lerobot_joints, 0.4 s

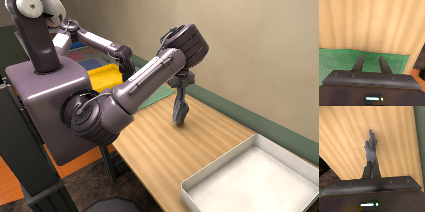R joints 122 16 -120 86 -72 31 92, 530 -83 198, 0 0 -100, 91 -42 0, 5. L joints 117 44 -129 114 -65 10 61, 439 213 87, 0 0 -100, -100 8 0, 44. Torso joints 692. Base. Camera -54 -640 708, 52 64 -57, 75 -66 -6
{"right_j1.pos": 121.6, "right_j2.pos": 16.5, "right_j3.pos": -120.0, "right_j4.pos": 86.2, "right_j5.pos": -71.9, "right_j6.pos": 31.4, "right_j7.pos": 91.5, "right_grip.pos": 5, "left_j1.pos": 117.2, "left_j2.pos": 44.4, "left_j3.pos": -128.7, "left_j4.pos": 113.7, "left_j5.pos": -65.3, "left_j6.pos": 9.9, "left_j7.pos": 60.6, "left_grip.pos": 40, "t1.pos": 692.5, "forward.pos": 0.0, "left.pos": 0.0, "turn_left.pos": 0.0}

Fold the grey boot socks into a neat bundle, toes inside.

{"right_j1.pos": 123.7, "right_j2.pos": 14.2, "right_j3.pos": -128.6, "right_j4.pos": 68.9, "right_j5.pos": -75.1, "right_j6.pos": 40.1, "right_j7.pos": 70.0, "right_grip.pos": 0, "left_j1.pos": 117.3, "left_j2.pos": 44.5, "left_j3.pos": -128.7, "left_j4.pos": 113.8, "left_j5.pos": -65.4, "left_j6.pos": 9.9, "left_j7.pos": 60.6, "left_grip.pos": 40, "t1.pos": 692.5, "forward.pos": 0.0, "left.pos": 0.0, "turn_left.pos": 0.0}
